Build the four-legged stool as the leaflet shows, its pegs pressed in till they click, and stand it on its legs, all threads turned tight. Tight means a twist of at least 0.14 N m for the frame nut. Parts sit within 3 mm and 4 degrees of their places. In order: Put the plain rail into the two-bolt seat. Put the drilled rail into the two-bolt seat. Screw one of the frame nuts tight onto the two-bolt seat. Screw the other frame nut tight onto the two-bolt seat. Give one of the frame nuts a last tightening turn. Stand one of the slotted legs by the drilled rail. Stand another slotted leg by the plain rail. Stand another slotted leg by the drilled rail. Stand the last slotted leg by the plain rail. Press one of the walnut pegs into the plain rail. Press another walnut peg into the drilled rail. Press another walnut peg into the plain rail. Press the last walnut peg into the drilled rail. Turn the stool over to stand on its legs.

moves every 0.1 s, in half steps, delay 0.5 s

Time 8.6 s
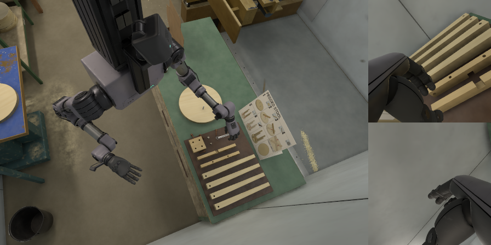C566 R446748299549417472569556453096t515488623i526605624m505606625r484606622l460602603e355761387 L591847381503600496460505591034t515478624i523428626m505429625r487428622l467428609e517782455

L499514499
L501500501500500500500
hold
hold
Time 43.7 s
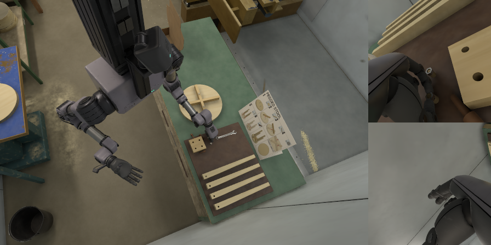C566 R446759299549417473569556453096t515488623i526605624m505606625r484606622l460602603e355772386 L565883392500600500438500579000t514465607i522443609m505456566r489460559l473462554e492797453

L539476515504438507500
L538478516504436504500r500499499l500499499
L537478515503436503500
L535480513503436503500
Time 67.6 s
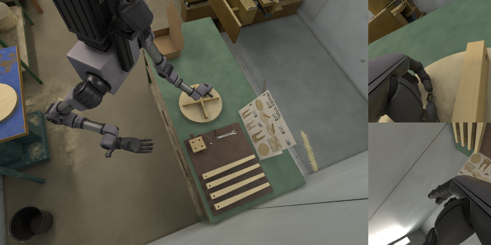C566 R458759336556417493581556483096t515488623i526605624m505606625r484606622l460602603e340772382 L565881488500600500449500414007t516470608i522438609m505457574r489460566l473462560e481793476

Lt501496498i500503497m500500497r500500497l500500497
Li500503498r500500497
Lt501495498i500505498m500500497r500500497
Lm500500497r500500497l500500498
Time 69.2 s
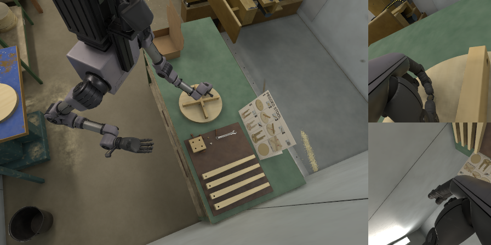C566 R458759336556417493581556483096t515488623i526605624m505606625r484606622l460602603e340772382 L565879488500600500449500414002t516467608i522444609m505457564r488459557l473461553e480793477

L483470491501464501500
L475482488500464503500
L469492488499466501500
L465496487500464500500
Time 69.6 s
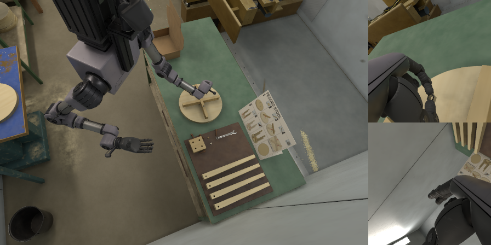C566 R458759336556417493581556483096t515488623i526605624m505606625r484606622l460602603e340772382 L564870488500600500465500407002t516467608i522444609m505456562r488458556l472460551e479794478

L461500485501464501500
L462500484501464501500
L463500485501464501500
L466502485499468501500
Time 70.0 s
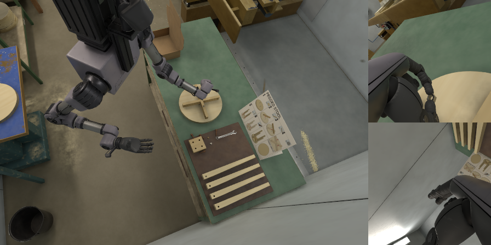C566 R458759336556417493581556483096t515488623i526605624m505606625r484606622l460602603e340772382 L560864486500600499491499400002t516467608i522444609m505456562r488458556l472460551e480793475

L468508487499470501500
L478516491500480503500
L492522497499490501500
L500516500
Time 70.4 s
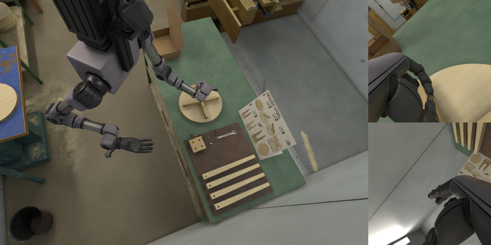C566 R458759336556417493581556483096t515488623i526605624m505606625r484606622l460602603e340772382 L552864483500600500518500402002t516467608i522444609m505456562r488458556l472460551e479794472

L500506503500500500500
hold
hold
L500502500
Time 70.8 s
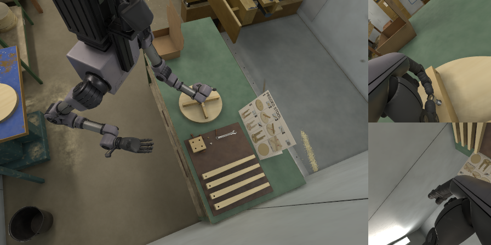C566 R458759336556417493581556483096t515488623i526605624m505606625r484606622l460602603e340772382 L546866480500600500536500407002t516467608i522444609m505456562r488458556l472460551e479793470

L500504500
hold
Lt500496499m500499500r500499499l500499500
hold
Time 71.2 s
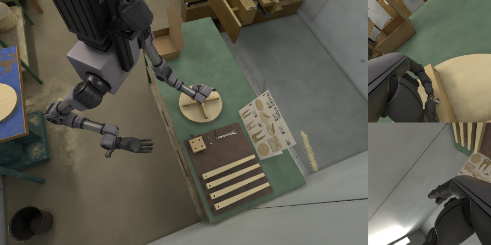C566 R458759336556417493581556483096t515488623i526605624m505606625r484606622l460602603e340772382 L546868481500600499537499407002t516467608i522444609m505456562r488458556l472460551e479793470

hold
L500502500
L500504500
L500504500
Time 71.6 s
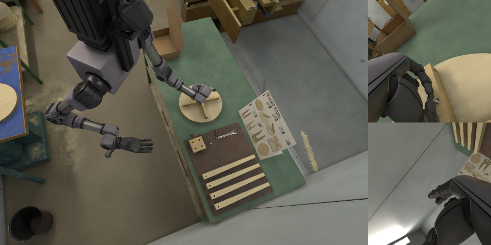C566 R458759336556417493581556483096t515488623i526605624m505606625r484606622l460602603e340772382 L546868481500600499537499407002t516467608i522444609m505456562r488458556l472460551e479793470

L500504500
hold
hold
Lt501495499i499506497
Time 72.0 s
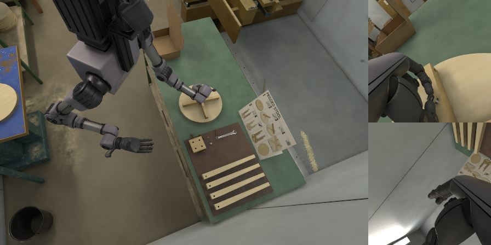C566 R458759336556417493581556483096t515488623i526605624m505606625r484606622l460602603e340772382 L546869481500600499537499407003t515467608i522444609m505455562r488457555l472460551e480793470

hold
L500502500
L500504500
L500506500
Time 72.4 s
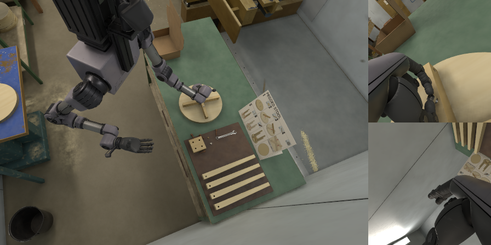C566 R458759336556417493581556483096t515488623i526605624m505606625r484606622l460602603e340772382 L546869481500600499537499407002t515467608i522444609m505455562r488457555l472460551e480793470

hold
hold
L500504500500530500500t502494498r500500501
L503504500501562499500t502492497i499508495
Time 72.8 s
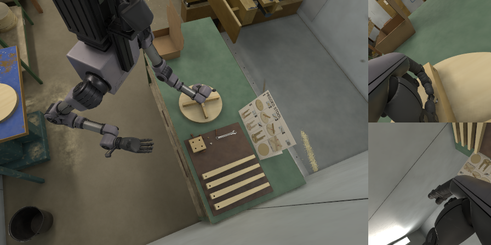C566 R458759336556417493581556483096t515488623i526605624m505606625r484606622l460602603e340772382 L546870481500600499537499407002t515467608i522444610m505455562r488457555l472460551e480793470

L501504501501586499500
L501504501500604500500t502492497i499509495
L501504501500612500500
L501504501499616499500
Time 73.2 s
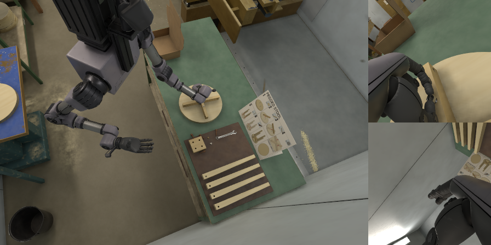C566 R458759336556417493581556483096t515488623i526605624m505606625r484606622l460602603e340772382 L546870481500600499534499406002t514467608i522444610m505455562r488457555l472460551e480793470

L501504501499614499500
L501502501500614500500
L501502501500608500500
L501502501499604499500
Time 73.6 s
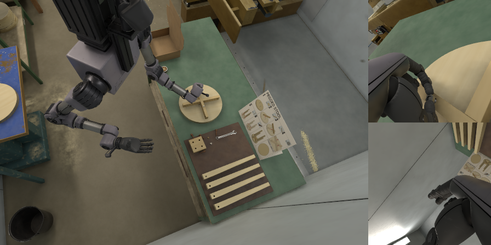C566 R458759336556417493581556483096t515488623i526605624m505606625r484606622l460602603e340772382 L546870481499600500467500406002t514467608i522444609m505455562r488457556l472460551e465798475

L501502501499598499500
L501502501499596499500
L503502500497592500500
L503502500499592501500
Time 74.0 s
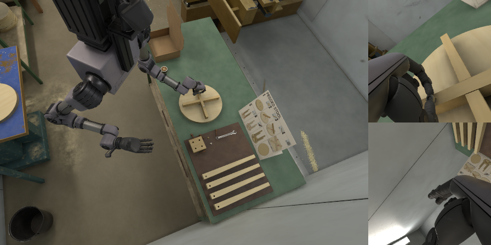C566 R458759336556417494581556483096t515488623i526605624m505606625r484606622l460602603e340772381 L547870481499600501407499464002t515467608i522445609m505455562r488457556l472460551e449798490

L501502499499594501500
L501502499499600501500
L501502499499606501500
L500502500499610501500
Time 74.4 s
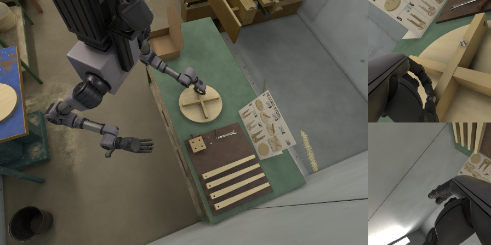C566 R458759336556417494581556483096t515488623i526605624m505606625r484606622l460602603e340772382 L548870481500600501407500536002t515467608i522444609m505455562r488457556l472460551e450795505

L501500499499614501500
L500500500499614501500
L500500500499612501500
L500500500500612503500
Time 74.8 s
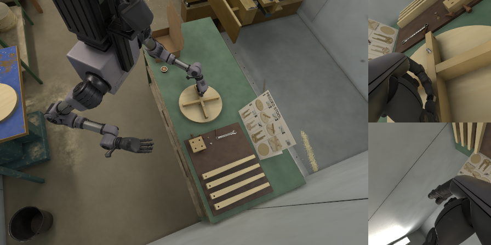C566 R458759336556417493581556483096t515488623i526605624m505606625r484606622l460602603e340772382 L548870480500600501454499589002t516467608i522444609m505455562r488457556l472460551e463790514

L499500499501612501500
L500496497501576501500
L501496499503532503500
L501498499501508501500
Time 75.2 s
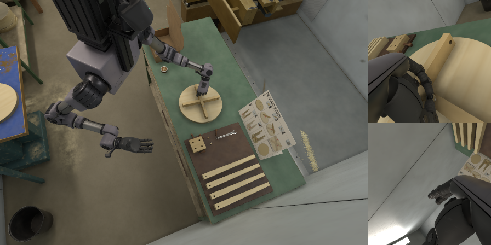C566 R458759336556417493581556483096t515488623i526605624m505606625r484606622l460602603e340772382 L548870480501600500537499593001t515466607i522444609m505455562r488457556l472460551e485787504

L501500499
hold
Lt501495498i499508495
L503500500500494500500t501498499i500504498
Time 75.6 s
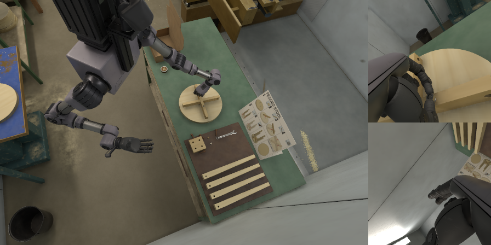C566 R458759336556417493581556483096t515488623i526605624m505606625r484606622l460602603e340772382 L547870480501600499586500552001t515465608i522444609m505455562r488457556l472460551e502781485

L503500500500484500500t500501500i500500501
L504502501500450500500i500499500
L506502503500408500500t500501500
L506500506500386500500t500501500i500500499
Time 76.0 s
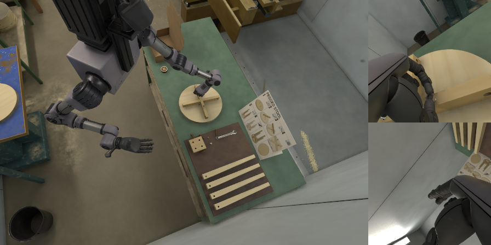C566 R458759336556417493581556483096t515488623i526605624m505606625r484606622l460602603e340772382 L547870480500600500586500550001t515465608i522444610m505455562r488457556l472460551e503780484

L503500506499382499500t500503500i500499499
L501500504499380499500t500503500i500498499
L501498504497380500500t500502500i500498499
L500498503497384497500
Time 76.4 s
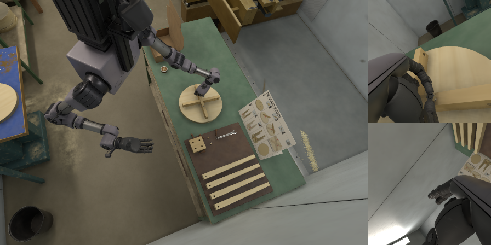C566 R458759336556417493581556483096t515488623i526605624m505606625r484606622l460602603e340772382 L548871480500600501569499572003t515466608i522441610m505455562r488457556l472460551e500782488

L497500503497392497500i500499500m500500501r500501501l500500501
L494500500497398497500m500501505r500502504l500501504
L497498500499406496500t500500501m500502507r500501505l501503505
L499498499500406497500m500502507r500501505l501502506
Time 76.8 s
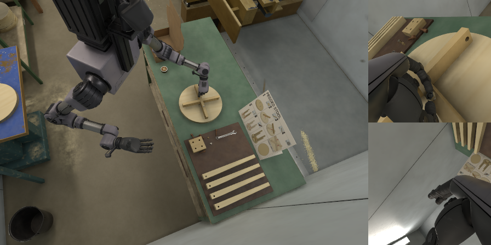C566 R458759336556417494581556483096t515488623i526605624m505606625r484606622l460602603e340772381 L548871481499600502488498599007t515469608i522439609m505455562r488457556l472460551e479788509

L497500500501410499500m500500506r500501505
L497500500503410497500m500500505r500501504l500500503
L496502499503404497500r500501503
L497502497501394499500
